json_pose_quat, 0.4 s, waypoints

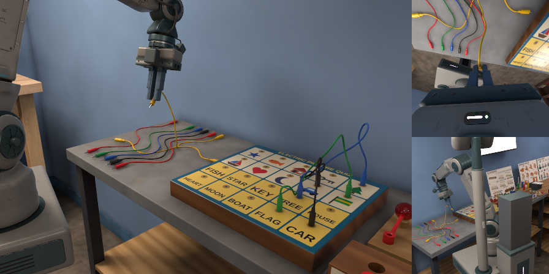R 444 83 1009, -28 -18 -94, 56 -83 -1, 9. Base. Camera 96 -759 1222, 48 81 -34, 86 -51 0
{"arm": {"position": [0.444, 0.083, 1.009], "rotation": [0.045, 0.943, 0.287, -0.163], "gripper": 0.009}, "base": [0.000, 0.000, 0.000]}

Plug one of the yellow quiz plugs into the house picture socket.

{"arm": {"position": [0.510, 0.084, 1.103], "rotation": [-0.013, 0.918, 0.396, 0.020], "gripper": 0.000}}
